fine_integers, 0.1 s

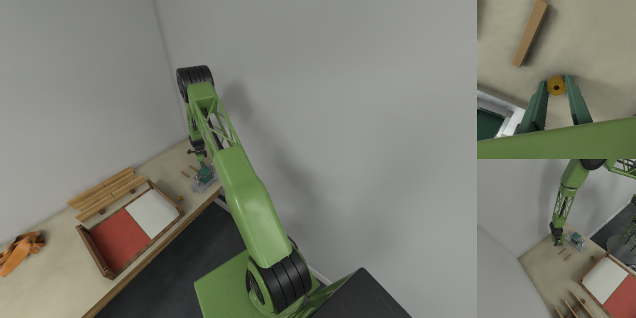R 890 -42 5, 0 0 -100, 93 -36 0, 29. Camera 12 154 882, 63 -36 -69, -50 -87 0
89034,-4181,538,-25872,-17795,47,2878

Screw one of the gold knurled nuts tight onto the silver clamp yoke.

89022,-4184,1638,-25543,-18400,-12,0
